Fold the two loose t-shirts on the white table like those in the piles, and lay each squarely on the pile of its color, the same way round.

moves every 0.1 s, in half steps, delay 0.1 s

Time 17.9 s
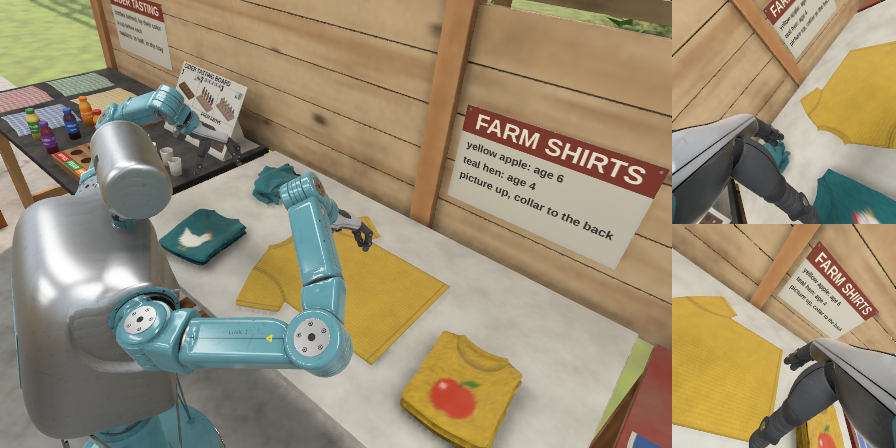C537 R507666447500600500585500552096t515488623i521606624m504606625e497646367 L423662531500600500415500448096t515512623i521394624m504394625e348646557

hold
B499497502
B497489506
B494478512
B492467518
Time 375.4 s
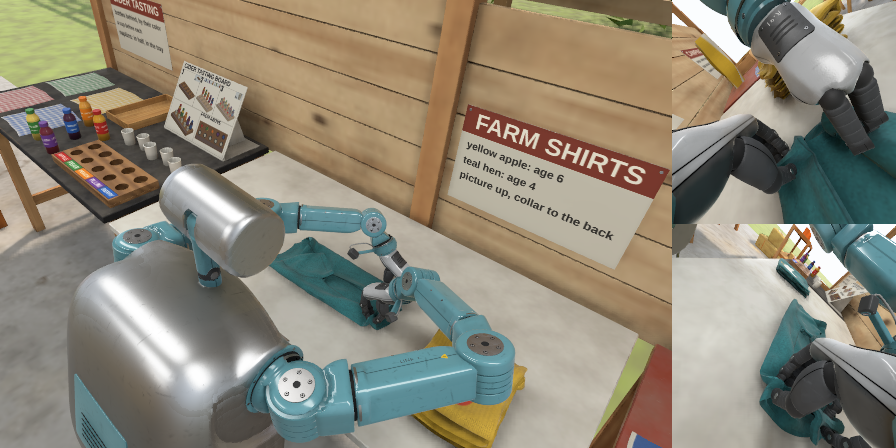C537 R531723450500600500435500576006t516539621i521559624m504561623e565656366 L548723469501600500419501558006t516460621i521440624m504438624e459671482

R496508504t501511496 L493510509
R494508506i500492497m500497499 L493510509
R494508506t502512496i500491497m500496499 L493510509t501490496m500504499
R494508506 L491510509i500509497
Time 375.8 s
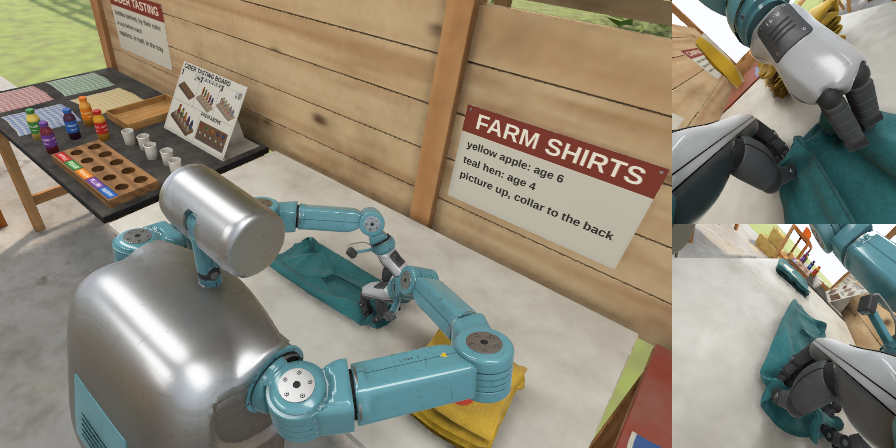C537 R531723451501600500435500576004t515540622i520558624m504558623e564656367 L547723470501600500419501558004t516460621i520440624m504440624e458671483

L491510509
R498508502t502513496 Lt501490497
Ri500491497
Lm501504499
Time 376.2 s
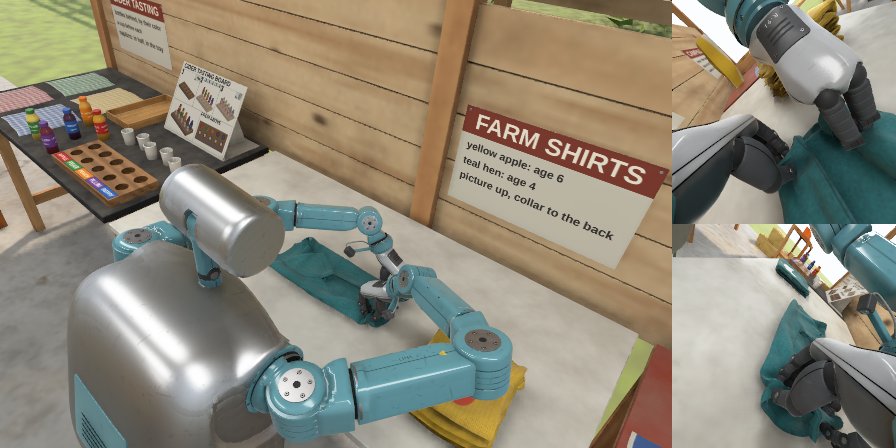C537 R530723451501600500435500576003t515540622i521558624m504557623e564656368 L546723471501600500419501558004t516460622i521441624m504441624e457671484

R498506500i499490496m501496499 Lt501489496i500510497
Rt501513495 L498512502m500505499
hold
Rm500496499
R500508502 Li499510497
hold
Rt502514495 Lt501488496
Lm501505498
Li499511496
R498502502i500489497 L494506506
R492492507498500500500 L491496509t501487495
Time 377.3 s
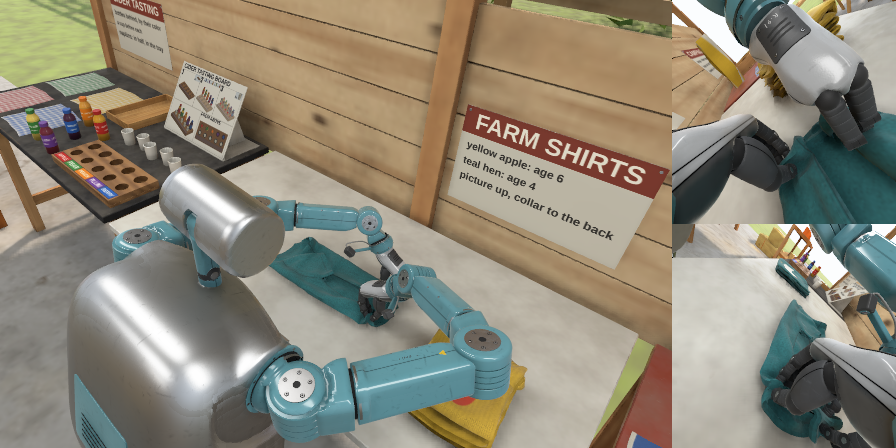C537 R530723451501600500435501576002t515540623i520558624m504557624e564656368 L546723471501600500419501558003t516460622i521441624m504442624e457671484

R487478513498500498500i500489496 L485484515498500500500
R481466515498500498500t502515494m500495498 L483470517498500498500
R479460515i499489496 L481462517498500496500
R479458517498500500500 L481458515498500496500
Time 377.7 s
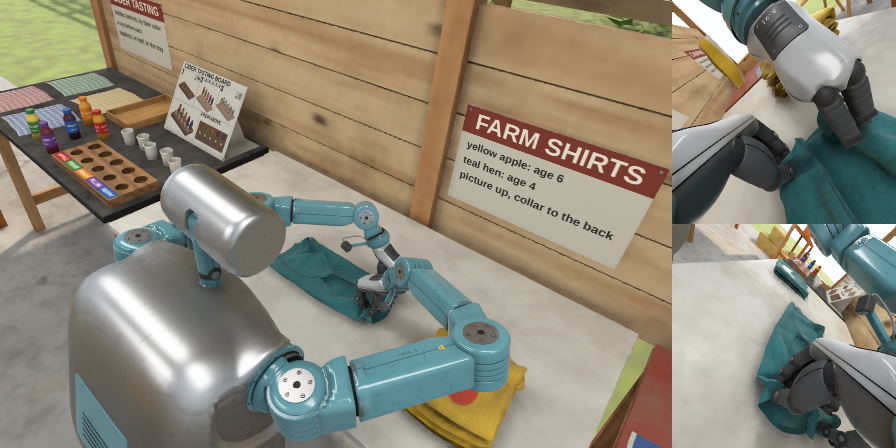C537 R527719454502600499435502576002t516540623i521557625m504557624e563653371 L543720474501600499419502558003t516460622i520441624m505442624e454670487

R479458519496500498500 L479458517
R479460519e488472525 L479462517498500498500
R479466517498500498500e488472523 L481466517496500498500
R481470515498500498500e487476521 L483470515496500496500
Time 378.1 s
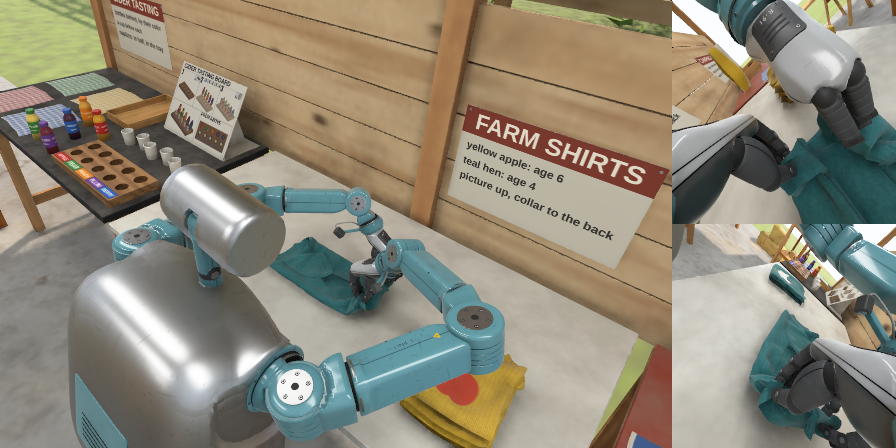C537 R523710457502600497435504576002t515540623i521557625m504557624e561648375 L539711477504600498419504558003t516460622i520442624m505442624e449667492

R483472515498500498500 L483472515
R483474515498500498500 L483476513498500496500
R483476515 L483478513
R483476515498500498500 L483478515496500496500
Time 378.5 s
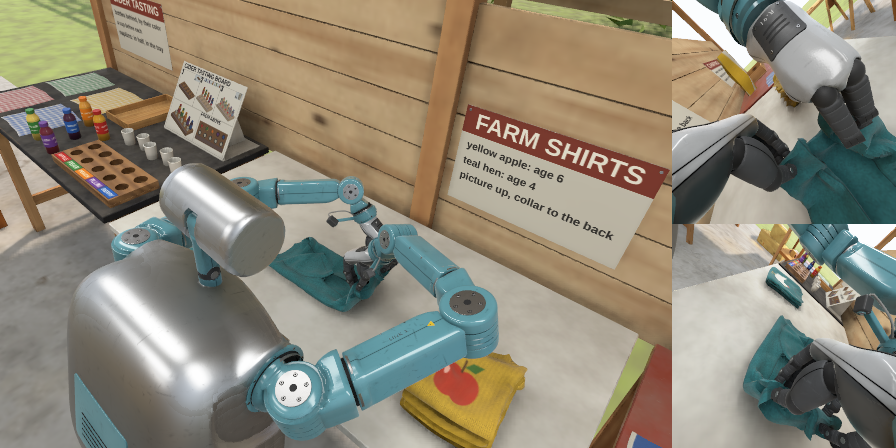C537 R520704460504600495435506576002t515540623i521557625m504557624e559644380 L536705480506600496419507558003t516460622i520441624m505442624e444665496

R483476515 L483476515
R481478515498500498500 L483478515498500496500
R479478517498500498500 L483476515498500496500e477488514
R479474519498500498500 L479474517496500496500
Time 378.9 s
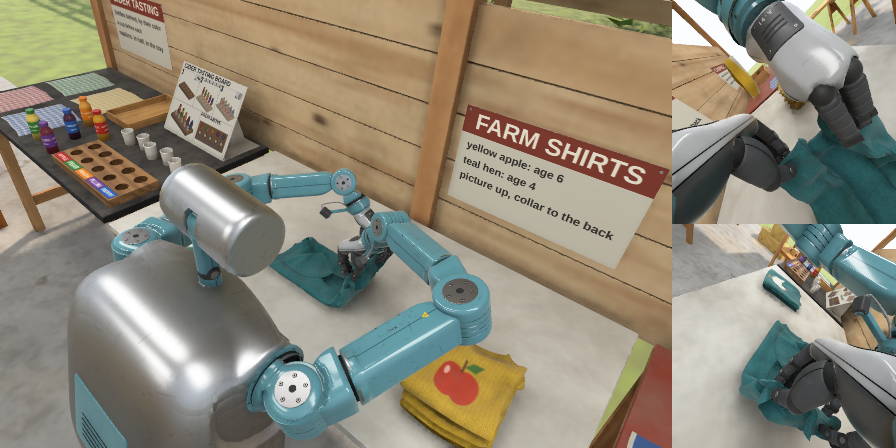C537 R516699463505600494435508576002t515540623i521557625m504557624e556641384 L532700483508599494419510558003t516460622i520441624m505442624e440664498

R477470520498500498500 L477472520
R477470520498500498500e478478526 L477472520498500496500
R475472520498500498500e476474524 L477472520498500496500
R475474522498500498500 L475474522
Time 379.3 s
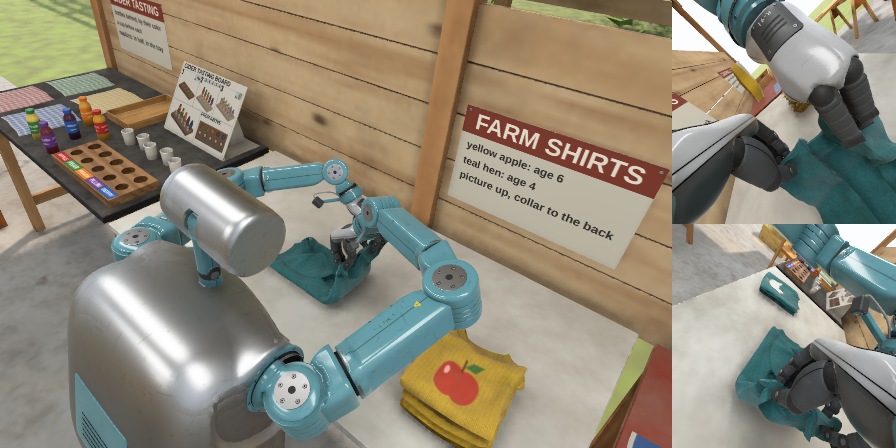C537 R511692468506599492435510575002t515540623i521557625m504557624e552637389 L528694487511599492419514557003t516460622i520441624m505442624e435662501

R475480522498500498500 L475478522498500498500
R475486522498500498500 L477486520496500496500
R475492522498500498500 L477494522496500496500
R473500522498500498500m500495498 L475500522498500496500
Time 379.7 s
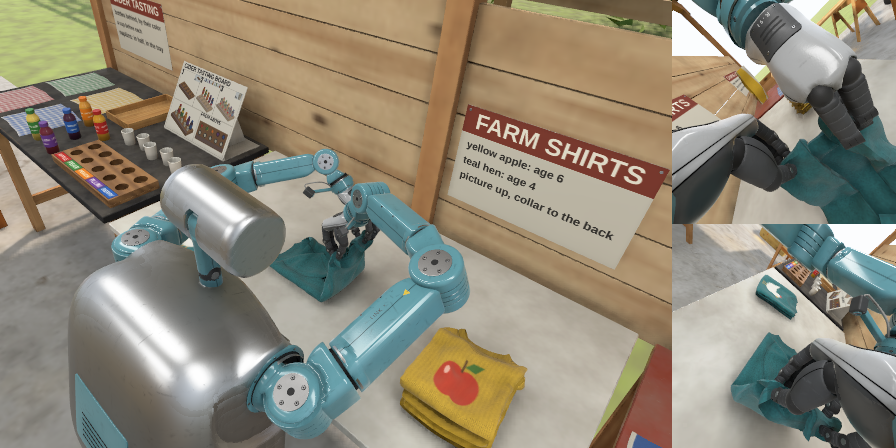C537 R506688472508599490435513575002t515540623i521557625m504557624e547634394 L523689491514599490420517557003t516460622i520441624m505442624e430661504

R473508520498500498500 L475508520498500496500
R475516520498500498500 L475514520
R475520522498500498500t502516494 L475518522498500496500
R475522522 L475520522498500496500e470510508
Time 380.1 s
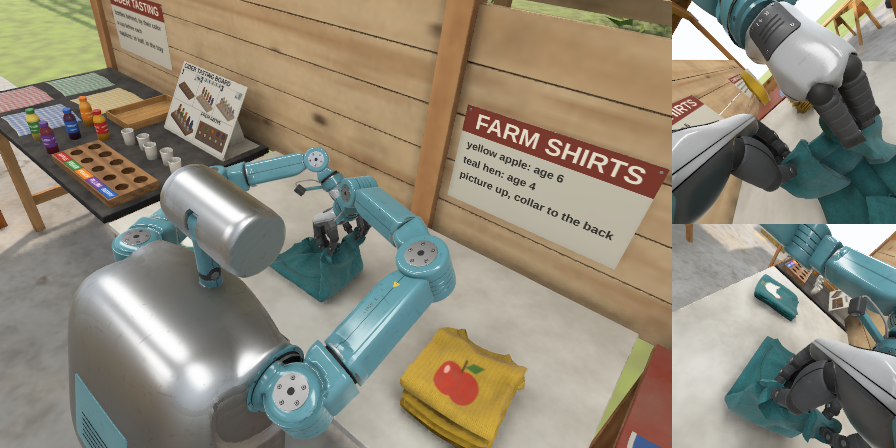C537 R500689476509599488435515575002t515540623i521557625m504556624e542634400 L517690495516598488420520556003t516460622i520441624m505442624e424664506

R475522522500500498500 L477522520496500496500
R477522520498500498500 L477520518
R479520517498500498500e476504524 L479520517498500496500
R481520515498500498500 L481518517498500496500
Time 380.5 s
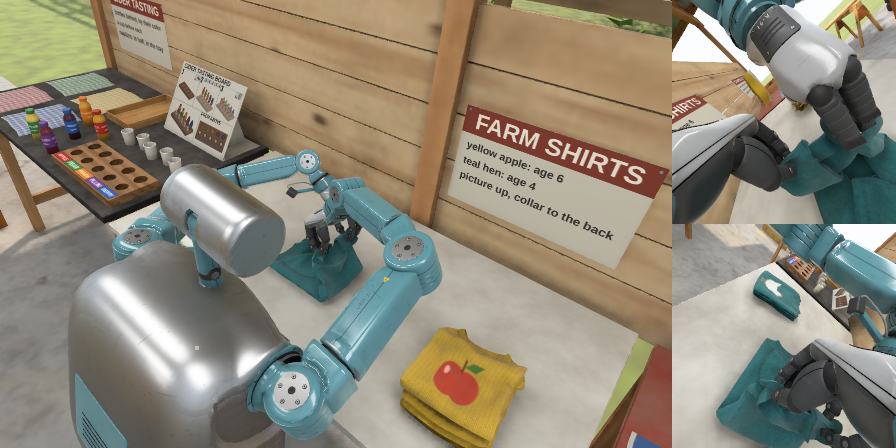C537 R495694481510599487436517575002t515540623i521557625m504556624e537637406 L513695499519597486421523556003t516460622i520441624m505442624e418667507

R481518515498500496500 L481518515498500496500
R481520515 L481520515498500498500
R483520515e485522521 L483520515498500496500
R483520515498500498500e487536521 L483520515498500496500
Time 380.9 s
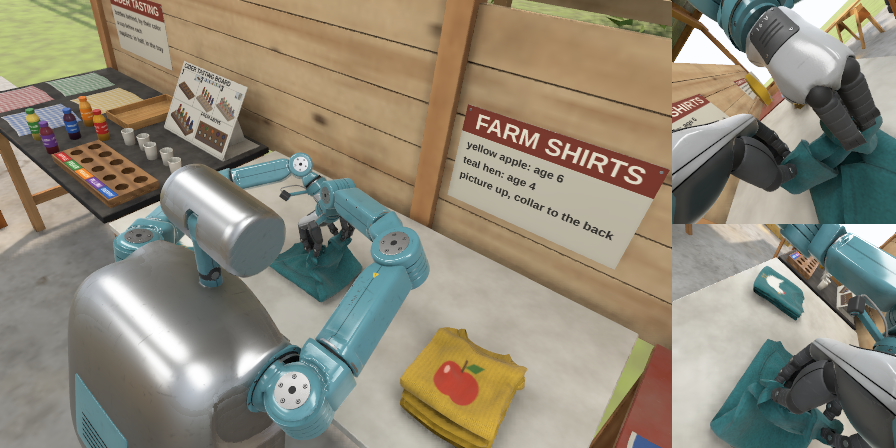C537 R491698484512598485436519574002t515540623i521557625m504556624e532638411 L508699503521596485421526556003t516460622i520441624m505442624e414670507

R483522515e485534521 L483520515496500496500
R483524515498500498500e483534521 L483522515
R481526515498500498500e483536519 L483524515498500496500
R481528515498500498500e479538521 L481526517498500496500
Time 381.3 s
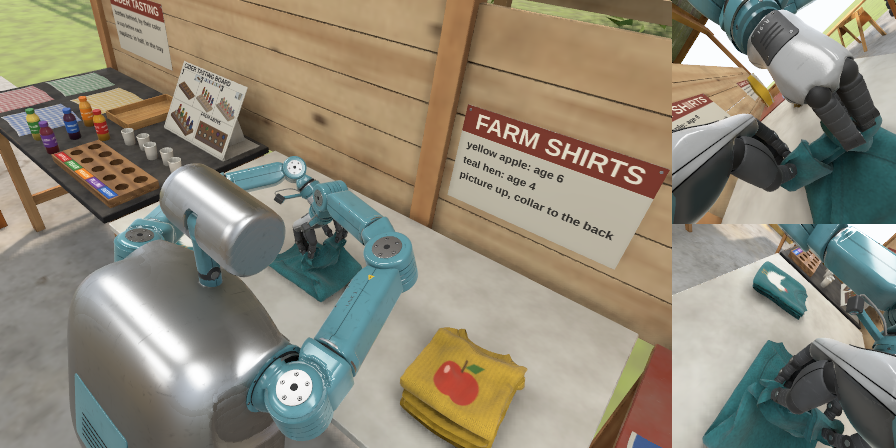C537 R487703487513598484436521574002t515540623i521557625m504556624e530645415 L505703506524596482422530555003t516460622i520441624m505442624e410673507

R477530518498500498500e475540522 L479528517498500496500
R477534518e472540524 L477532518498500496500
R477536520500500498500e469540522 L477534520498500496500
R479534517498500496500e467534518 L479532519498500496500
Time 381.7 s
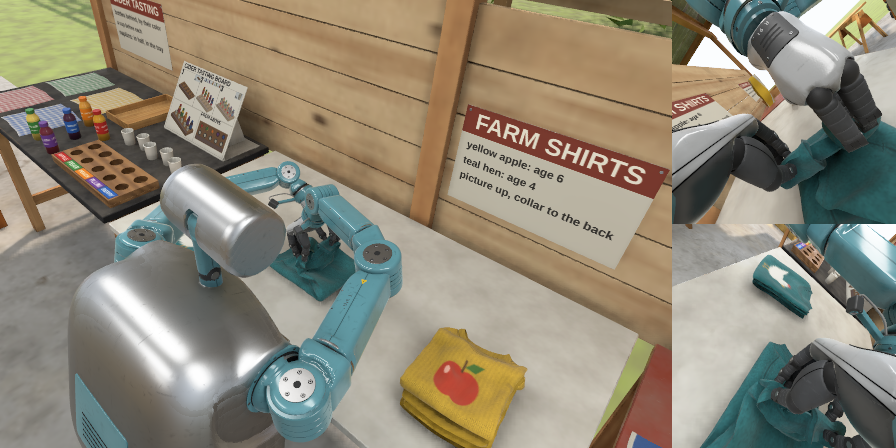C537 R483709491515597482436523574002t515540623i521557625m504556624e524654419 L501709509527594481423533555003t516460622i520441624m505442624e406677507

R481528515 L483528515498500498500m500505498
R487522511 L487522511498500498500
R490514507500500498500 L490514507498500498500
hold
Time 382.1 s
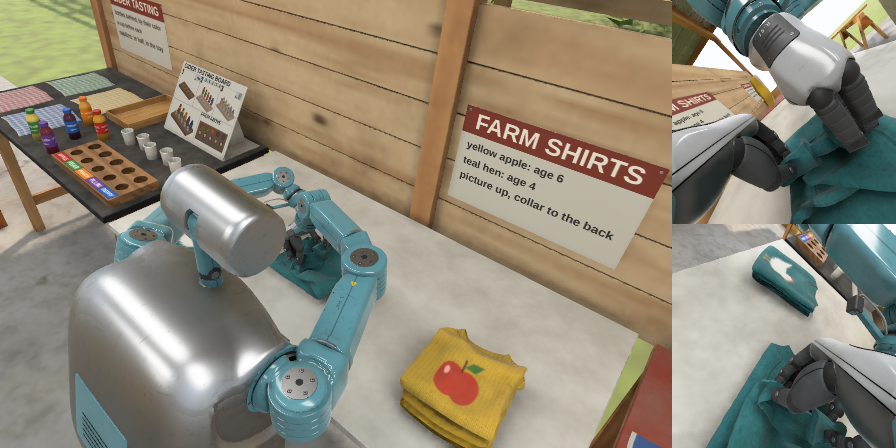C537 R479715494516597481437525573002t515540623i521557625m504556624e518659422 L497714512529594479424535554003t516460622i520441624m505442624e404680507

L498502502
hold
hold
hold
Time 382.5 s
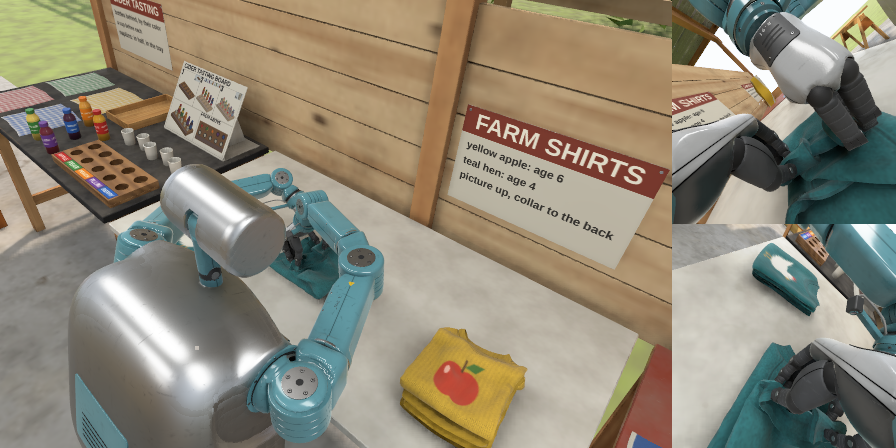C537 R479716494517597480437526573002t515540623i521557625m504556624e517659423 L496716513529593479424536554003t516460622i520441624m505442624e403681506

hold
R500500502504498506500t502514494i500490496 L500500498504500506500
R500500502509498509500t501506498i500495498m500499500 L500500498509502511500t501488495
R500500502513498511500t500496501i500502500m500504501 L500500498511502513500t501493497i500507498m500503499
R498500502513498511500t500494501i500504501 L498498498511502513500t500502500i501501500m500498500
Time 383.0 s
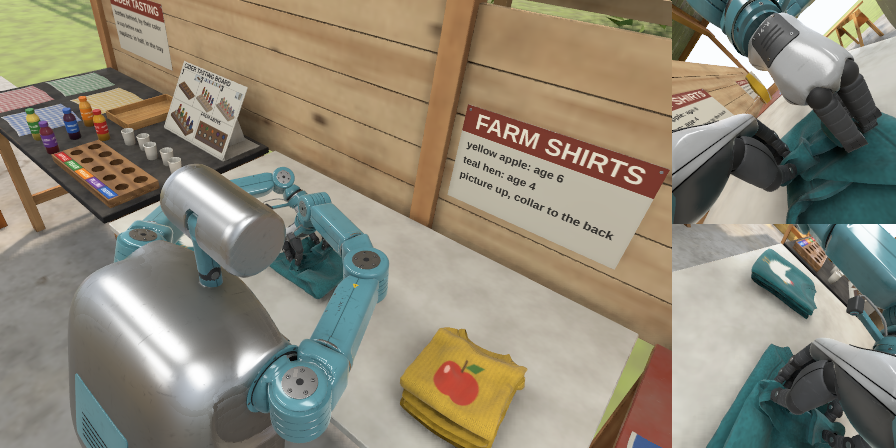C537 R478716495513598485435520574003t515539623i521557625m504557625e520660422 L496716513524595482423530556003t516460622i520441624m505442624e404679507

R498500502513498511500t500488501i500509501m500509501 L498500498511500513500t499511502i501494501m500493501
R500500502513498513500t500493500i500504500m500503500 L500500500511500515500t499509502i501495501m500495501
R504500500515498513500t500492500i500506500m500506500 L502498498511502517500t500513502i500490501m500492501
R506500496515498513500t500498500i500501500m500501500 L504498496513502517500t500504500i500497500m500498500
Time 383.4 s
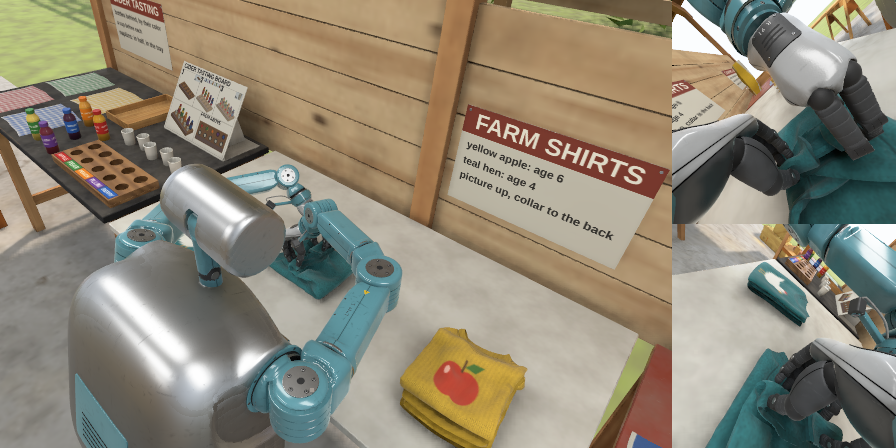C537 R478716495504600494433507574019t515530624i521564625m504564625e526663419 L495716513514599490420517558017t515469624i521437625m505437625e406676507

R506500494513498513500t500494500i500506500m500506500 L508498495515502519500t500506500i500494500m500494500e524474500
R506502494513498513500t500498500i500502500m500502500 L508500493515502519500t500500499i500499500m500499500e528472500
R508500493513498513500t500493500i500507500m500507500 L510498493515502519500t500506500i500494500m500494500
R508500493513498513500t500498500i500502500m500502500 L508500493513502519500t500502500i500498500m500498500
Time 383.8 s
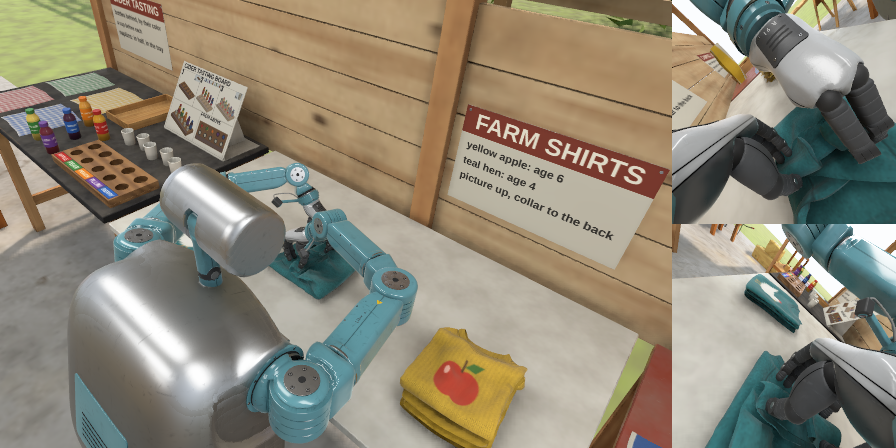C537 R479716495495600505432493573028t515525624i521568625m504568625e533667414 L496716512500600500420500560028t515475624i521431626m504432625e411671508

R508500495515498513500t500493500i500507500m500507500 L508500493513502519500t500507500i500494500m500493500
R506502498513498513500t500494500 L506500496513502517500t500506500i500495500m500494500
R502502500509498507500 L500500498509502511500t500505500
R496502502504500504500i500501500 L496500502504502506500t500501500i500499500m500499500
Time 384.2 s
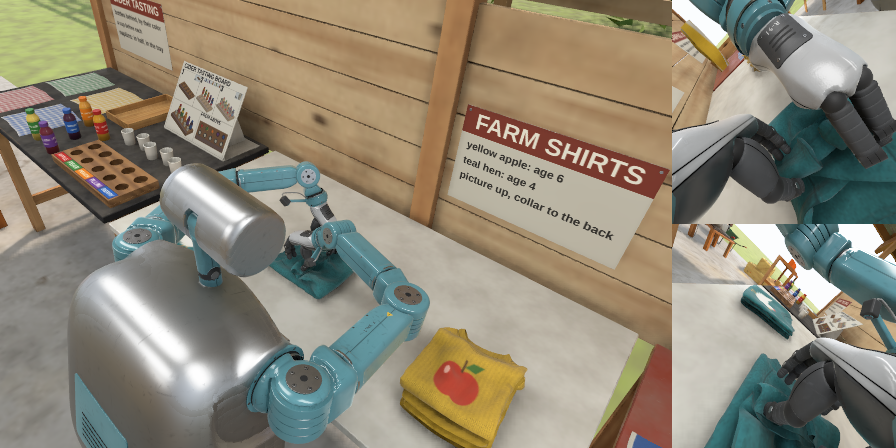C537 R480716494487598513432481571040t515520624i521575626m504574625e538672409 L497716512488599509422485561040t515480624i521426626m504426625e418667507

R490500507t500497501i500501500m500501500 L490500507t500501500i500499500m500499500
R487500511500500502500 L487500511502500502500
R485500515502500502500 L483500513502500502500
R481502515 L481500515502500502500
